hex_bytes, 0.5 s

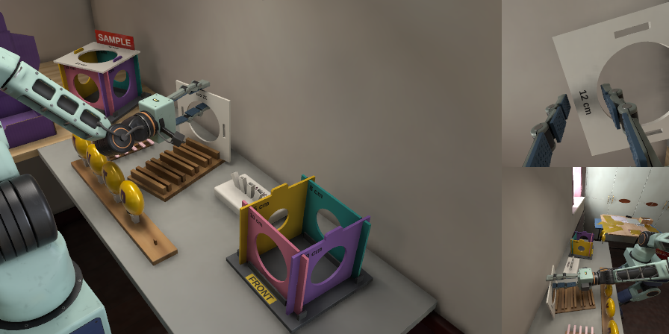R -116 535 1066, 61 1 79, -1 100 0, 52. Base. Camera 718, 1 58 82, 100 -2 0

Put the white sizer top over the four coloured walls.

7F88027FC800800800D37800800800
